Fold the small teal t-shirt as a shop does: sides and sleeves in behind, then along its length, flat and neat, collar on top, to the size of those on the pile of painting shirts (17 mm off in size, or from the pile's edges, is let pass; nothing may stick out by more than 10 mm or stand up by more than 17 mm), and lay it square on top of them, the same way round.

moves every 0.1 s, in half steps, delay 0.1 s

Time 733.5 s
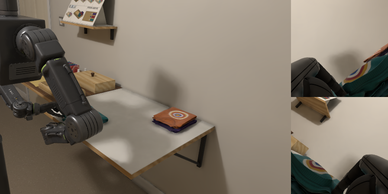C521 R429645513521568570532427561000t513529605i514542605m505538553r491536547l482536543e460596423 L402645538569568524441573466000t513468605i514456606m505462553r491464547l482465543e308597563

R497502497
hold
L498500499
hold
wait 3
L500500500
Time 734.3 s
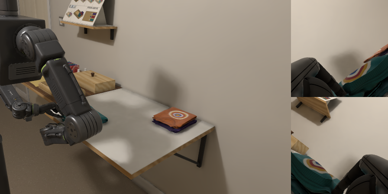C521 R429645513521568570532427561000t513529605i514542605m505538553r491536547l482536543e460596422 L402645538570567524441573466000t513468605i514456606m505462553r491464547l482465543e308597563

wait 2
Rt502520492i504482491m500499501r500500501 Lt502479491i504521490
Rt501508496i501496497m500499504r500500503l501499503 Lt500493496i501506497m500501504r500500502l501501503
Rt500494499i499513500m500499507r500498506l501498505 Lt500508499i499490500m500501507r500503505l501502506
Rt500488500i499518500m500500505r500498507l501498505 Lt500514499i499484499m500500506r500502507l500501504
Rt499486501i498518500m500500504 Lt500515500i499483499
Rt499492500i499509500l500499502 Lt500509500i500490500m500500502r500500504l500500501
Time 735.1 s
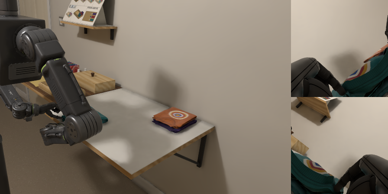C521 R429645513521568570532427561012t513522604i513556605m505537559r492534554l482533548e460596422 L402645538570567524441573466010t513477604i513445605m505463559r491466553l482467547e308597563

Rt500498500m500500502r500500501 Lt500503500i500497500r500500502
Rm500500502r500500501l500500501 Ll500500501
Ri500499500 Lm500500501l500500501
L498498499m500500501l500500501
R499498497 Lm500500501
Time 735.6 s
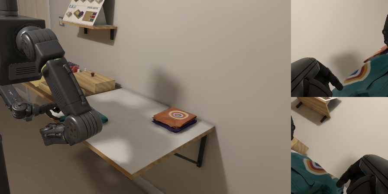C521 R429645513521568570532427561018t513518604i513561605m505537562r492534555l482533550e460596422 L402645538570567524441573466019t513483604i513439605m505463561r491466556l482467549e308597563

Ll501500501
R499496497 L498498499
L498496499
hold
R499498497 L498496499
hold
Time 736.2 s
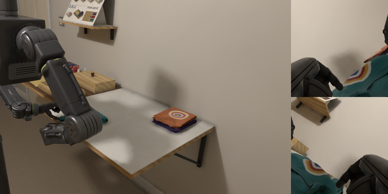C521 R429645512521568570532427561018t513518604i513561605m505537562r492534556l482533550e460596422 L401645538570567524441573466019t513483604i513439605m505463562r491466556l482467550e307597563

R499498497 L498498499
L498498499
hold
R499496497 L496498499
R497496492 L493496495
R493494489 L488494493499500502500
R491494484 L485494490
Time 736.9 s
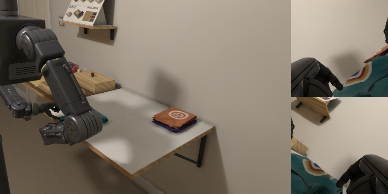C521 R429644512521568570532427561018t513518604i513561605m505537562r492534556l482533550e460595422 L401644538570567524441573466019t513483604i513439605m505463562r491466556l482467550e307596563

R490492481499500502500 L481494488
R489492479 L479492488499500502500
R487492478497500501500e491494479 L479492488e492492503
R487492478e488494474 L477492487499500502500
R487492478497500501500e488492474 L477492487497500501500
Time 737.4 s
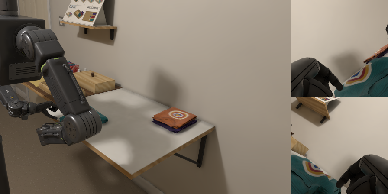C521 R427643508521568570532428561018t513518604i513561605m505537562r492534556l482533550e460594419 L398643536569568524440572466019t513483604i513439605m505463562r491466556l482467550e305595563

R489492479 L479492488
R491492479 L481492488499500502500
R492494482 L483494489499500502500
R492494486497500501500 L486496491
L491496495
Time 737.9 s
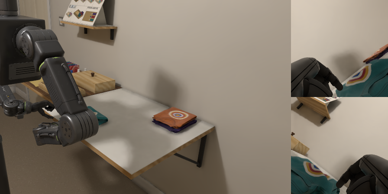C521 R425642504521569569533429562018t513518604i513561605m505537562r492534556l482533550e458593415 L394642533568569523439571465019t513483604i513439605m505463562r491466556l482467550e303594563

R497498497
R498500499500500500500
L500500500
R500500500
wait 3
R500500500
hold
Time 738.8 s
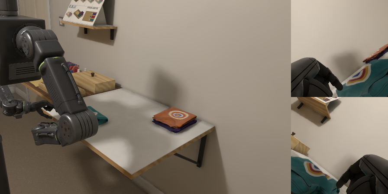C521 R424641503520570568533429563018t513518604i513561605m505537562r492534556l482533550e458592415 L393641533568570523439571465019t513483604i513439605m505463562r491466556l482467550e302593563

hold
R501500503 L502500501 B499500500
R504500506 L505500504 B497500500
R509500510 L507500509 B494500500
R512500513 L512498513 B491500500
R517500517 L516498519 B489500500
R519498522 L519498522 B487499500
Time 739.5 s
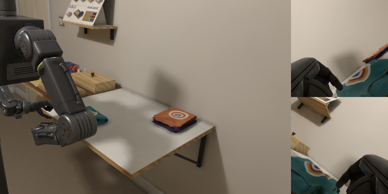C521 R424642503520570568533429563018t513518604i513561605m505537562r492534556l482533550e457593414 L392642532568570523439571465019t513483604i513439605m505463562r491466556l482467550e301593562

R524498526 L524500526 B486499500
R526498527 L526500527 B485500500
R526500527 L526498527 B485500500
R522500526 L522498527 B486499500
R521500523 L521498525 B488499500
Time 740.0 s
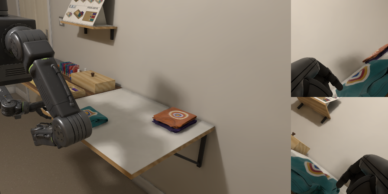C521 R423641503520570569533429562018t513518604i513561605m505537562r492534556l482533550e454593410 L392642532568570523439571465019t513483604i513439605m505463562r491466556l482467550e298593559

R520498520 L520500520 B491500500
R515498516 L515500516 B494500500
hold
R504500506
hold
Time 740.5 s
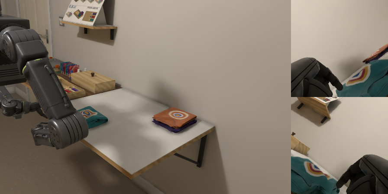C521 R424641503520570569533429563018t513518604i513561605m505537562r492534556l482533550e452593409 L392641532568570523439571465019t513483604i513439605m505463562r491466556l482467550e297593557

hold
hold
L498498499
R504492500495500502500 L500492504499500504500
R508484501492498503500 L501484509495502509500
R514474503487498506500 L503474514493502512500
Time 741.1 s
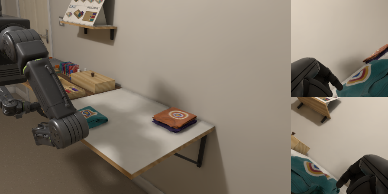C521 R424641504520570568533430563018t513518604i513561605m505537562r492534556l482533550e452592409 L393641533568570523439571465019t513483604i513439605m505463562r491466556l482467550e297593557

R516468504485496507500 L504470518492504516500
R519462505481496510500 L505464521491504518500
R519460505479496511500 L505462521488504519500
R523458507479496511500 L506458524488504521500
R524456509477494510500 L507456526487506523500
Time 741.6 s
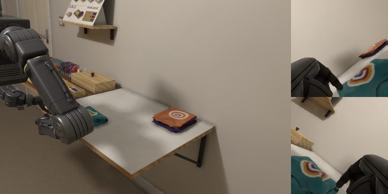C521 R428636504515578560535439571018t513518604i513561605m505537562r492534556l482533550e457587407 L393636536560578518431562462019t513483604i513439605m505463562r491466556l482467550e295588562

R526456510476494512500 L508456529486506525500
R527456512474494512500 L512456530486506527500
R529458515474494514500 L514458531486508527500
R532460516472492513500 L516460532488508527500
R534462517470492512500 L517462534487508529500
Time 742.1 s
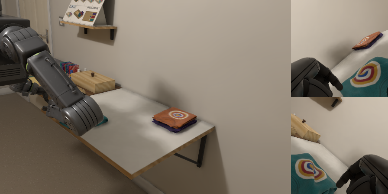C521 R433628506506588547537454581018t513518604i513561605m505537562r492534556l482533550e464579407 L395628542547588508421546460019t513482604i513439605m505463562r491466556l482467550e295580569

R535464520470492512500 L518464537487508529500
R535468522470492512500 L520468537487508529500
R535472522470492512500 L522472538487508529500
R536474524470492510500 L523474536487508529500
R536476524472492511500 L523476536488508527500
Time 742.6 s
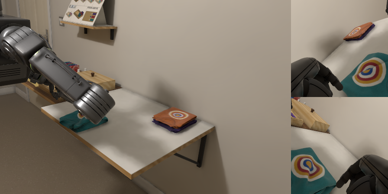C521 R440622510497596528536474590018t513518604i513561605m505537562r492534556l482533550e471572412 L399622549529596498412526461019t513482604i513439605m505463562r491466556l482467550e300572577

R533478525472492511500 L523478534489508528500
R532480523475492510500e529468543 L523480534490508526500e544470531
R530482522476494508500 L522482532491506524500e543472529
R528484521478494509500 L521484529492506522500
R525486518480494507500 L518486526492506521500
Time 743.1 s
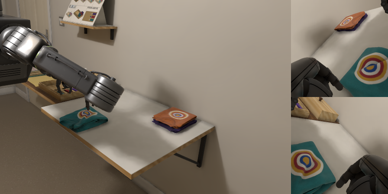C521 R446619514490599510532493595018t513518604i513561605m505537562r492534556l482533550e477566420 L403619556511599490407507465019t513482604i513439605m505463562r491466556l482467550e308566583

R522488517483496506500 L515488523494504517500
R515490510 L510490514494504511500
R506494507495498502500
hold
hold
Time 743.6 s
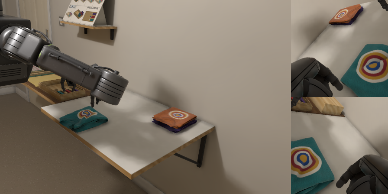C521 R450617517485599500529505595018t513518604i513561605m505537562r492534556l482533550e480563425 L405617560500599485406495467019t513482604i513439605m505463562r491466556l482467550e313563586

hold
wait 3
R497498497
hold
hold
hold
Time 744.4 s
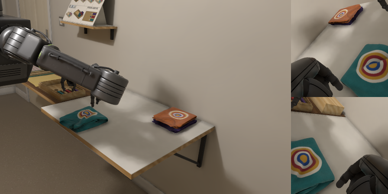C521 R450616517485599500529505596018t513518604i513561605m505537562r492534556l482533550e480563425 L405616560500599485406495468019t513482604i513439605m505463562r491466556l482467550e313563586

hold
Rt504502500i500503500m500500501
Rt524513498i500516499m499502515r500499504l500500501
Rt540530488i503536493m497522538r499508529l500499511
Rt538545474i508550482m498566537r495543545l494518534
Rt516552464i507541479m499583511r494580525l485554531
Rt493543468i507519487m501567484r495573499l484565511
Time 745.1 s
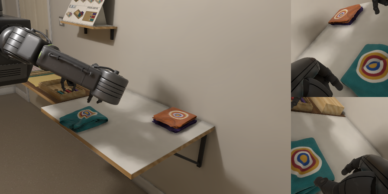C521 R450616517485599499529505596022t553545594i515598599m503561602r490543588l482533566e480563425 L405616560500599485406495468019t513482604i513439605m505463562r491466556l482467550e313563586

Rt490522483i503506494r498541485l490548490
Rt490509494i502503496r500513491l497522486
Rt495503499m500503496r500507494l500508492
R497504501501502498500r500506494l500504496
R495512509504506495500i501503497m500501499l501500500
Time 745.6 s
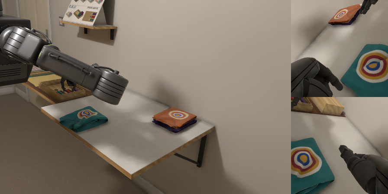C521 R450616517485599499529505596024t549586563i522617585m504628586r486618586l466602573e480563425 L405616560500599485406495468019t513482604i513439605m505463562r491466556l482467550e313563586

R491520518506510489500
R488526525509514486500l500500499
R484532530513516483500i500502497l500501498
R484538532515518482500i500502497
R481544533516518480500
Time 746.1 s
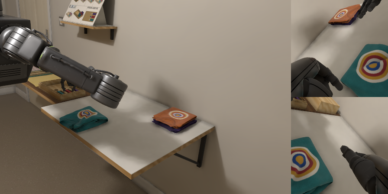C521 R449620520491600504535499594025t547587563i523620582m504629585r485622582l467602572e479568429 L405616560500599485406495468019t513482604i513439605m505463562r491466556l482467550e313563586

R480548535519520479500
R480552537519522479500i500502497
R480554537519522479500
R478558535518522481500i500501498e457566541
R479562533517522483500i500502497
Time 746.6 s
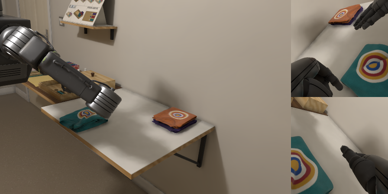C521 R446630528506599515546484587024t547587563i522619583m504629585r486622582l467603571e473581436 L405616560500599485406495468019t513482604i513439605m505463562r491466556l482467550e313563586

R481564529516520485500
R482566525516520487500
R481564521515518489500
R482562519512518490500
R484556515512516492500
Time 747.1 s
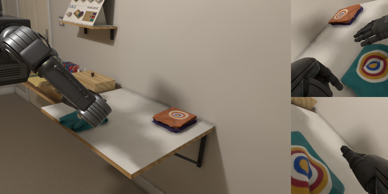C521 R443642534518595524556470578024t547587563i522619583m504629585r485622582l467603571e463593443 L405616560500599485406495468019t513482604i513439605m505463562r491466556l482467550e313563586

R486550514511514493500
R490542509508510495500
R494534504e468526501
R497528501e475520497
R499528497
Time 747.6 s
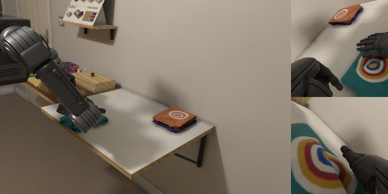C521 R441652537524593528561463570024t547587563i522619583m504629585r485622582l467603571e455600446 L405616560500599485406495468019t513482604i513439605m505463562r491466556l482467550e313563586

R501528498
R499530497
R500532500
R499530497
R501528498
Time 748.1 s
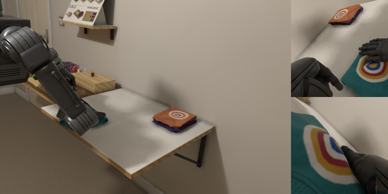C521 R441657537525593528561463570024t547587563i522619583m504629585r485622582l467603571e452603445 L405616560500599485406495468019t513482604i513439605m505463562r491466556l482467550e313563586

R499526497
R499520497
hold
Ri501502497
Ri501502497r500499501 L501500498
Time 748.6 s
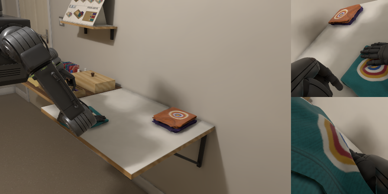C521 R441662537525593528561462570025t547587563i522620582m504629585r485623581l467603571e450604446 L405616560500599485406495468019t513482604i513439605m505463562r491466556l482467550e313563586

Ri501502497
Ri501502496
Ri501502496r499498502
Ri501502496m500499501
Ri501502495
Ri501502495
Ri501503494
R501494498i500503494
R501484498i500503494r500498502
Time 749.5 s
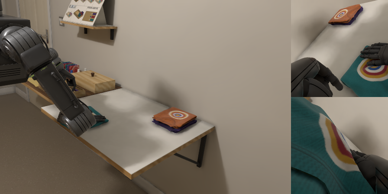C521 R441662537525593529561462570026t547587563i523623578m503629585r485622581l467603571e450604446 L405617560500599485406495468019t513482604i513439605m505463562r491466556l482467550e313563586

R501470498t500500499i500502495
R500458500i500499500
R500452500t501500500i500498502r500501500e518488498
R499452497t500500501r500501499e517486500
R493460491e509492493
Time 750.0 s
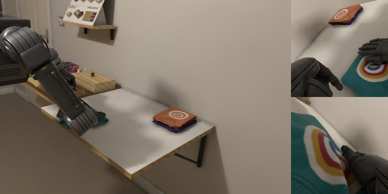C521 R441656537524593528561463570025t547587562i523621581m503628586r485622582l467603571e452603445 L405617560500599485406495468019t513482604i513439605m505463562r491466556l482467550e313563586

R484468481i500501498e493504478
R473478469t501500500i500501498r500499500e478516462
R465488457503500499500r500499500e465522451
R463498452t499500500i500501498r500503496e458524446
R463508452503500497500e452522446
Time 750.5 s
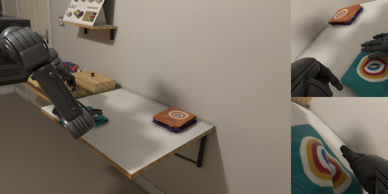C521 R437651533525593529561462570024t548587563i522620583m503628586r485617588l467603571e450604440 L405617560500599485406495468019t513482604i513439605m505463562r491466556l482467550e313563586

R470516461i500502497e457520456
R481522476t501500500
R492526488t501500500
R496532494
R497536497
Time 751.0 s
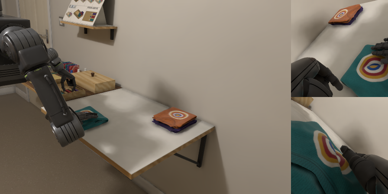C521 R433654527526592530560461570024t547587563i522619583m503628586r485619585l467603571e443607432 L405617560500599485406495468019t513482604i513439605m505463562r491466556l482467550e313563586

R499538497t501500500
R499536497
R499534497t499500500
R499526497t497501500r500500499
Rr500500499
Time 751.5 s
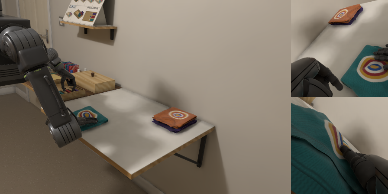C521 R432661527526592530560460570025t548587563i522620582m504629586r485620584l467603571e441608433 L405617560500599485406495468019t513482604i513439605m505463562r491466556l482467550e313563586

Rt499501500r500500498
Rt501500500i501502497r500500498
R501506498i501502497r500501497
Rt501500500i501502496r499501497
Ri501501497r499500497
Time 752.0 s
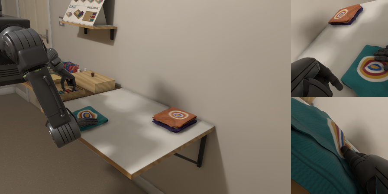C521 R432662527527591530560460569026t547587563i522622580m504630585r486622582l467603571e440609433 L405617560500599485406495468019t513482604i513439605m505463562r491466556l482467550e313563586

Rt501500500i501501497r499501496
Rr499501495
Ri501498501r500500498
Rt501500500m500498503r500500499
Rt499500500i500496504m500497504r500499501
Ri500496504r500499502
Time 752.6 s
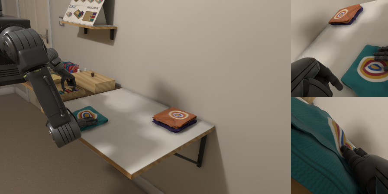C521 R432663527526592530560460569027t548587562i523622577m504631584r485624576l467603571e440609433 L405617560500599485406495468019t513482604i513439605m505463562r491466556l482467550e313563586

Rt499500500i500497504r500499503
Rt499501500i500497504m500496504r500499503
R501496498i499497504r500498504
R501486496i499497505r500498504
R501472496i499496505m499497504r500497504
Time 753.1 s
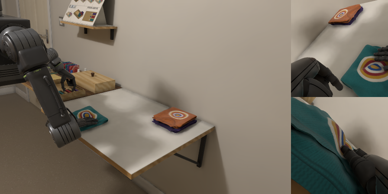C521 R432662527526592530560460569025t547587562i523620580m504629585r485623579l467603571e440609433 L405617560500599485406495468019t513482604i513439605m505463562r491466556l482467550e313563586

R501460498i499497504r500498503e516492497
R499452497i500499501e514492497
R499452497i500501499m500500499r500501500e507494494
R491458507i500503498m500502497e487504495
R474466524i500503498e457520507
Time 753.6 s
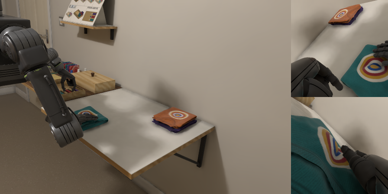C521 R432656527526592530560461570022t547587562i522618584m503626589r485621583l467603571e442607432 L405617560500599485406495468019t513482604i513439605m505463562r491466556l482467550e313563586

R453474544e425534523
R434484561i500501499e403540541
R427494569i500501498e404534556
R428506567e418526563
R441512555e440516557
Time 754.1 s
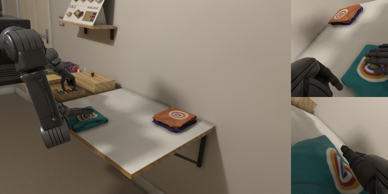C521 R424651535526592529560461570025t547587562i522621581m503628586r485622582l467603571e430613437 L405617560500599485406495468019t513482604i513439605m505463562r491466556l482467550e313563586

R461520535i500501499e464508538
R479524516
R492530503
R499534497i500501498
R499538497
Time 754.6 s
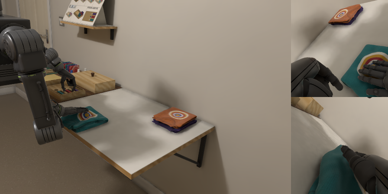C521 R416655543526592529560461570025t547587562i522621581m503628586r485622582l467603571e422615444 L405617560500599485406495468019t513482604i513439605m505463562r491466556l482467550e313563586

R499536497
R499534497i500501499
R499526497
R501516498i501501498
R501510498i501501498m501500501r501500500
